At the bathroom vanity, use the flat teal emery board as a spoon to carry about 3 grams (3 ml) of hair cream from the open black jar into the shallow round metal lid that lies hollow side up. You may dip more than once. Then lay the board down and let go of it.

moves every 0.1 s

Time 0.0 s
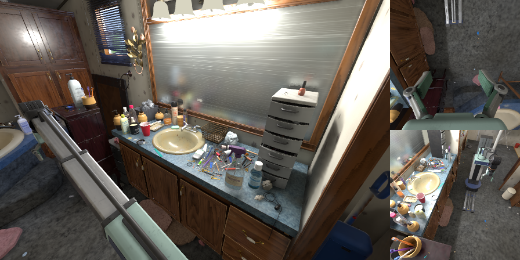C528 R332612404500600500440500420096e351564390

hold
B502500500
B508500500
B517500500
B526500501
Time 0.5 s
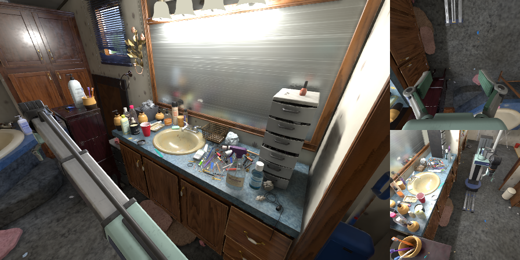C528 R332612404500600500440500420096e351564390

B534500501
B542500501
B549500500
B555500501
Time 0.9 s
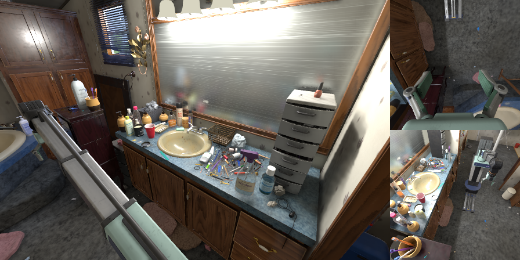C528 R332612404500600500440500420096e351564390

B561500501
B565500501
B569499501
B572499501
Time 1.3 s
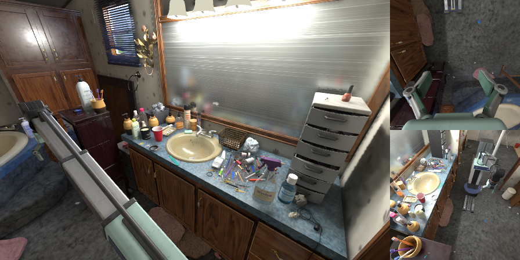C528 R332613404500600500440500420096e348564392

B574500501
B575500501
B575499502
B574499502
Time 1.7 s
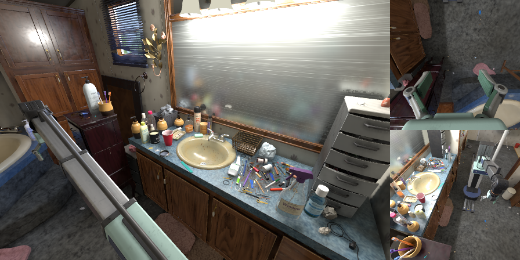C528 R332612404500600500440500420096e351564390

B571500501
B568500501
B563499501
B559499501
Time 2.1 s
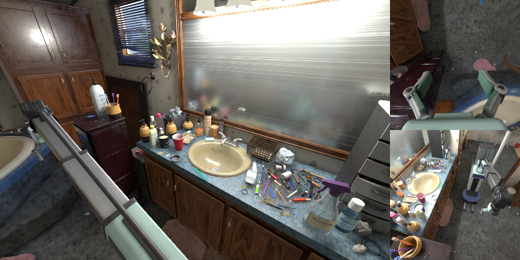C528 R332613404500600500440500420096e351564390

B553499501
B546499501
B538500501
B530500500
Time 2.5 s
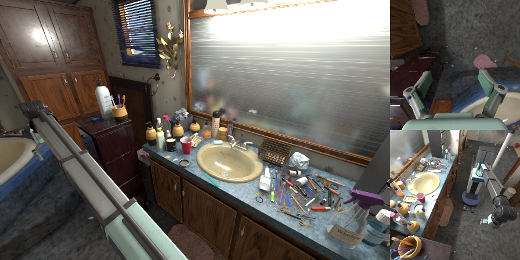C528 R332613404500600500440500420096e350564391

B522499500
B514500500
hold
hold
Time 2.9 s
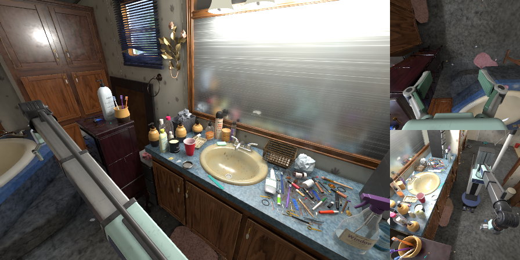C528 R332613404500600500440500420096e351564390

hold
hold
hold
hold
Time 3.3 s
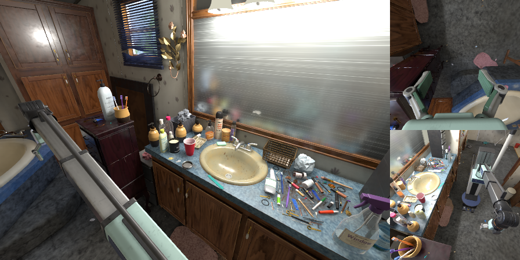C528 R332613404500600500440500420096e351564390

hold
R501500500500500500497
R506502501
R514504501501501501493
R527507502
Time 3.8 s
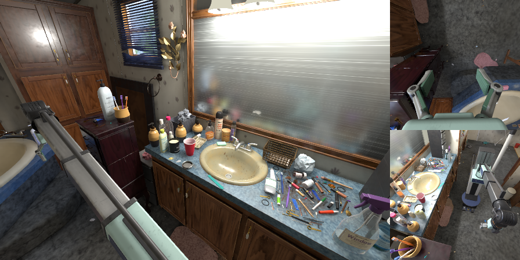C528 R335613404500600501440500420089e353564390

R539510503502502502497
R552514505502502502500
R560516506503503503496
R566518506503503503500
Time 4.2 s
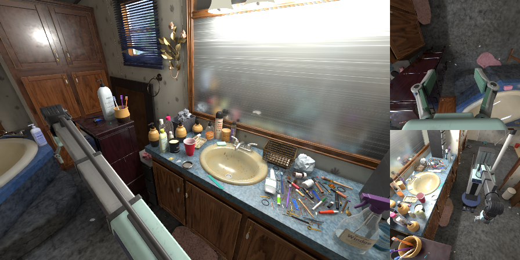C528 R352618406497600503438500422082e369569389

R567518505503503503497
R567518505503503503500
R567518506503503502496
R567518506503503502500
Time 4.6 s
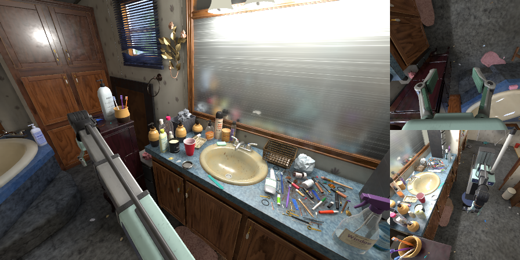C528 R375624408493600507435501424075e393575388

R567518506503503502497
R567518506503503503500
R567517506504503503496
R567518506504503503500
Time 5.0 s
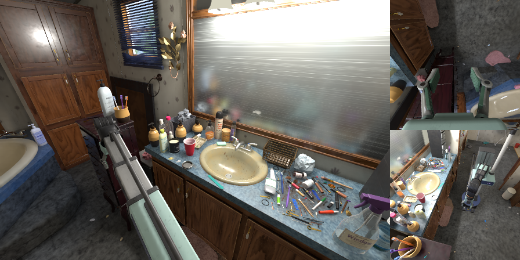C528 R396630410490599510433501426068e416582386

R567518506503503502497
R567518506503503502500
R567518506503503502496
R567518506503503503500
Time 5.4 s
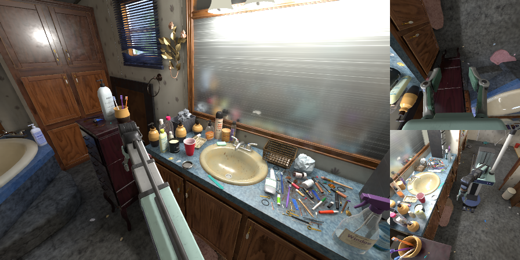C528 R422637412487598515430501429061e438588384

R567518506503503503497
R567517506503503502500
R567517506504503502497
R566517506504503502500
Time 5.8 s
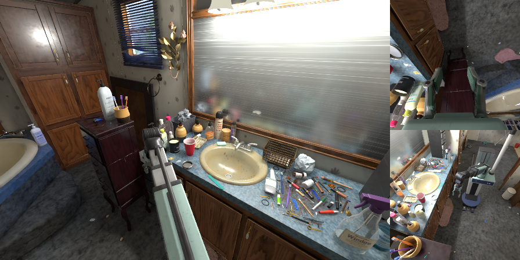C528 R445643414484597519427501431055e460594382

R567518506503503502496
R567518506503503502500
R567518506503503502497
R567518506504503503500
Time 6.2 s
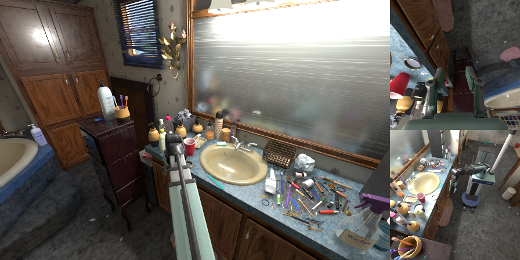C528 R468649416482596523425501434048e481601380

R567518506503504503496
R567518506503504502500
R567517506503503502497
R567517506503503502500
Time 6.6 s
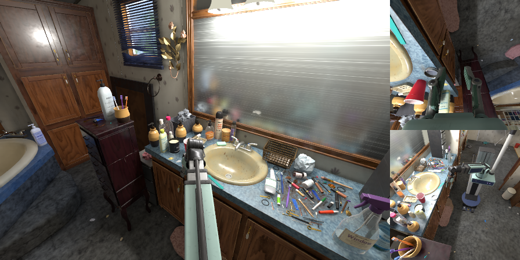C528 R491655419479594527423501437041e501607379

R567518506503503502496
R567518506503503502500
R567518506503503502497
R567517506503503503500
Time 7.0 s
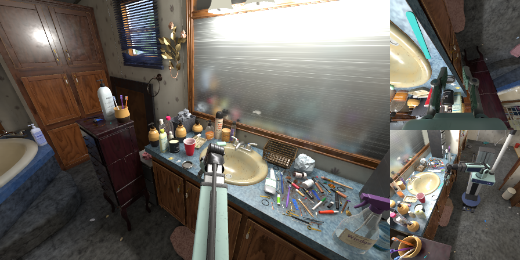C528 R514661421477592531420500439034e521613379

R566517506503504502500
R561516505503503502500
R553514504503503502500
R540511503
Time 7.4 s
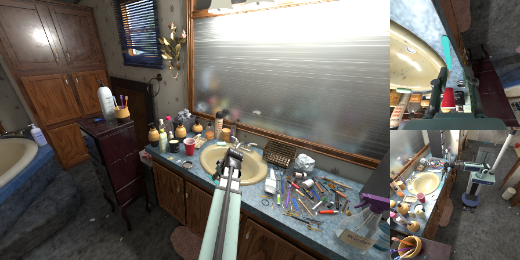C528 R534667422475590535418500442034e539618379

R528507502
R515504501
hold
R501501500500501500500
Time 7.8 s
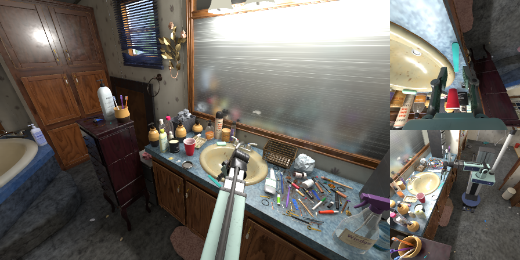C528 R540668423475590536418500443034e545620379

hold
hold
R499505502500500500497
R498511503500499500496
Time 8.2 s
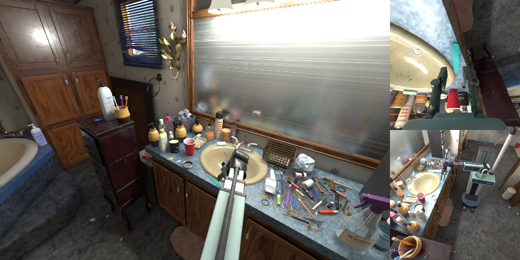C528 R539669423475590536418500443033e545620379

R497521505500498500500
R496527505
R496529505500498500500
R497525504
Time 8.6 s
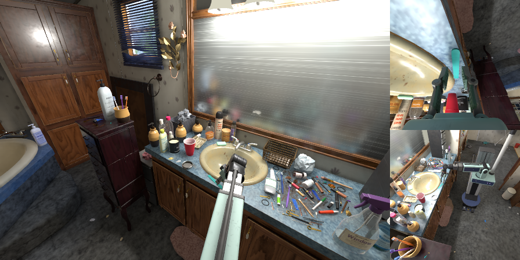C528 R538678425474590535419500441030e544627381

R498520503
R499516501
R500512500
R500508500
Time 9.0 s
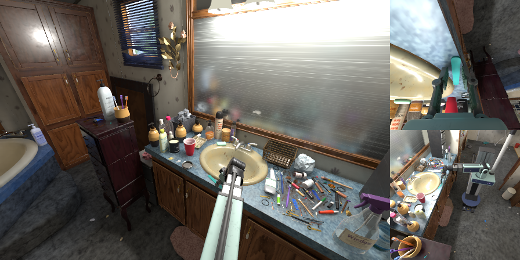C528 R538683425474590535419500441030e544632382

R501505500
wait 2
R500503500
R500502500499500500490
R500501500499500500490
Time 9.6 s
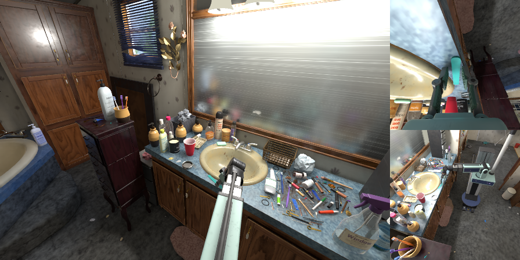C528 R538683425474590536419500441030e544632382

R500501500500500500490
R500502500500500500478
hold
hold
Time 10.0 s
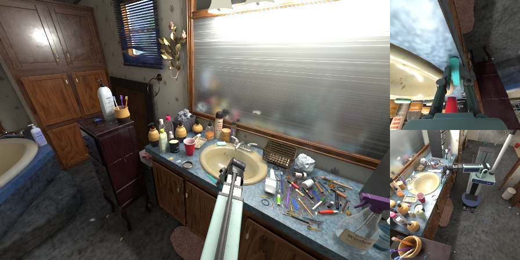C528 R538683425474590536419500441017e544632382

R500501500
R500498500
R500493501
R497483504
R493473509
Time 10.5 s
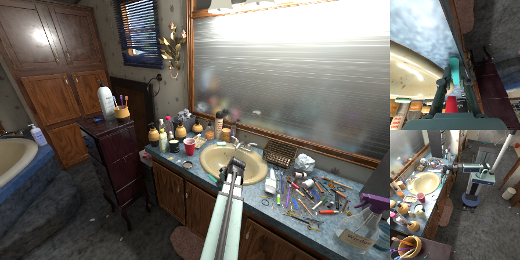C528 R538681426474590536419500441017e544630382

R485465518499500499500
R477462527498500499500
R468464535496500498500
R462468539495500496500
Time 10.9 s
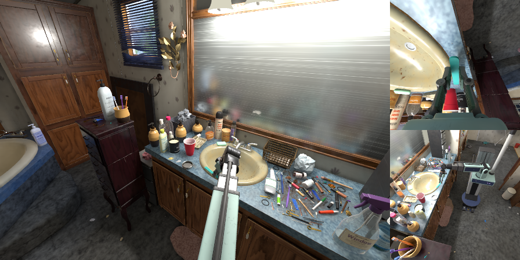C528 R531668433476591534419500441017e538619390

R457473542493500495500
R454476542492500494500
R453477543492500494500
R453477543492500494500
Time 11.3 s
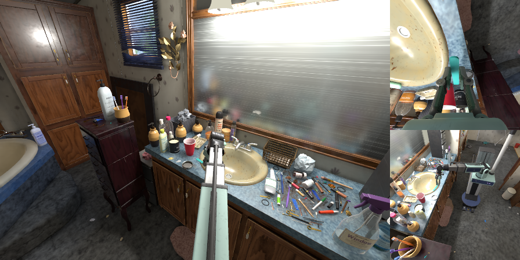C528 R516660448482595525419500441017e523610409

R453477543492500494500
R453477543491500495500
R453478543491500495500
R453477543491500494500
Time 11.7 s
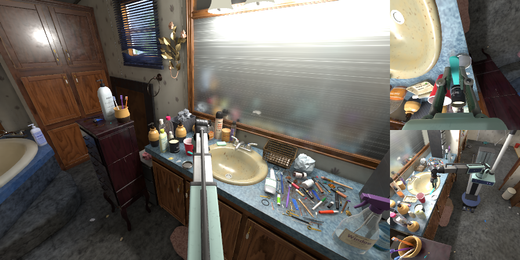C528 R502653461488598517419500441017e506601429

R454478544491500493500
R456480546490499493500
R460484550489499492500
R464487553488499491500
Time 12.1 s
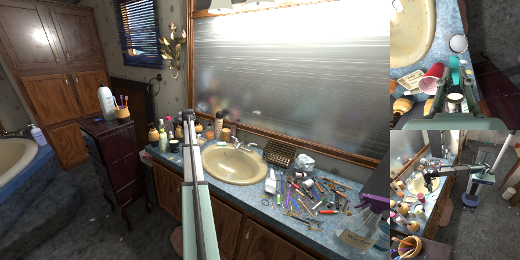C528 R485644478497600504419500441017e489593452

R467490554487499490500
R471492552487499490500
R477494542489499492500
R484496531492499494500
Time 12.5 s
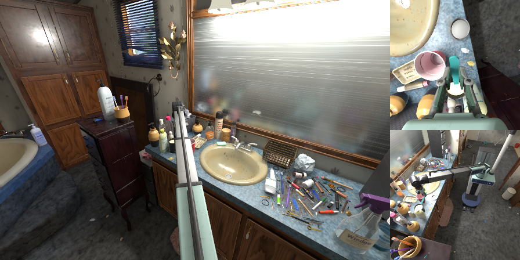C528 R474641496509599488420500440017e473590478

R491497516
hold
hold
R500500500
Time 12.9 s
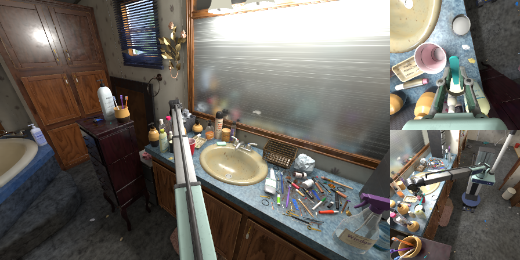C528 R472641500512598485420500439017e469590484

hold
R500501501
R499503503499500499500
R496507505498500499500
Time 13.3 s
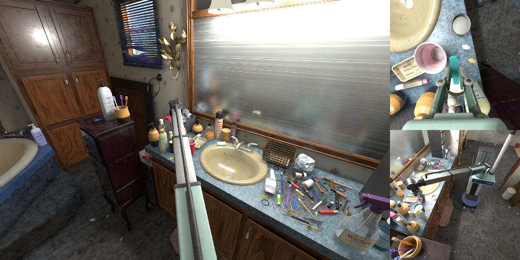C528 R472641500512598485420500439017e469590485

R492513510497500498500
R489518514496500497500
R488520517496500497500
R487520518497500497500
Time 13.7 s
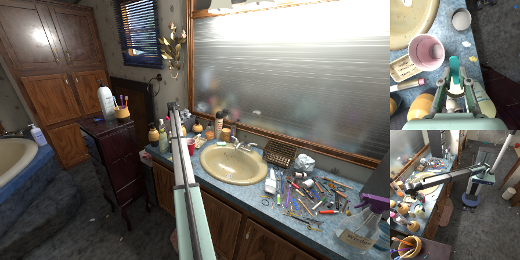C528 R469646504515597481420500439017e465595491

R487518517498500498500
R487518516
R489516514
R491513512499500500500
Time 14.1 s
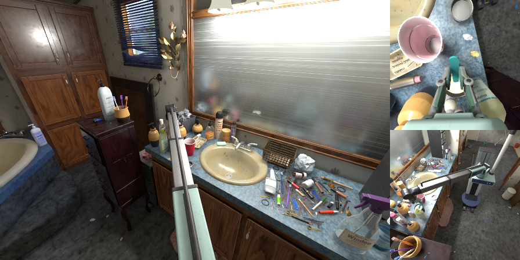C528 R464653510517596479420500439017e460601498

R493508509
R496503506500500500500
R498495502
R500488500501500501500
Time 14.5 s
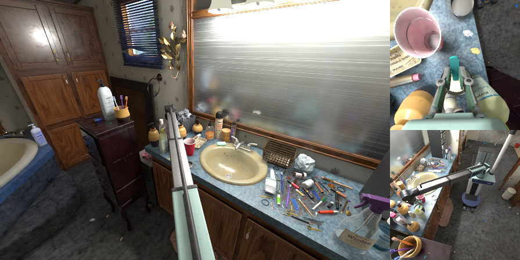C528 R463654512517596478420500439017e458603500

R501482499502500501500
R502478498502500502500
R503475496503500502500
R506475492505499503500
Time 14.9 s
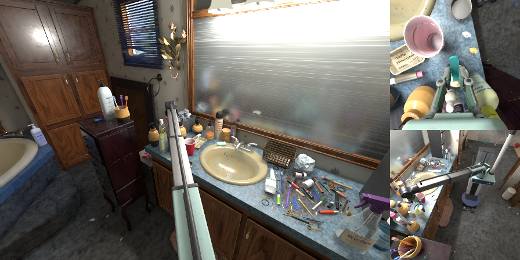C528 R463646511514597481420500439017e460596499

R512479484508498504500
R520484473510497504500
R529491461512495503500
R535499452514494502500
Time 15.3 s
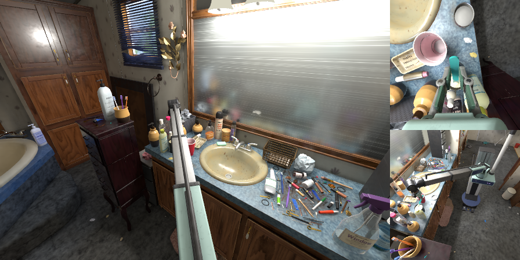C528 R470641502511599493423504436017e467590485

R537506446514492499500
R535510442513492496500
R531516441512490492500
R529521442511490490500
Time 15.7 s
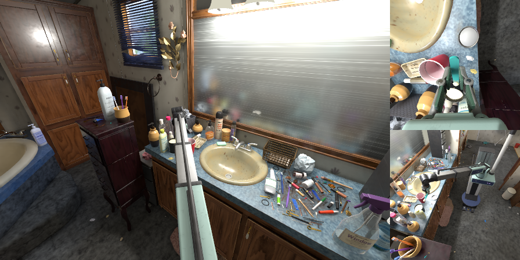C528 R482645482515598511431518430017e477593456

R530526443510488487500
R530530446510488485500
R530531449510488484500
R528531453509488485500
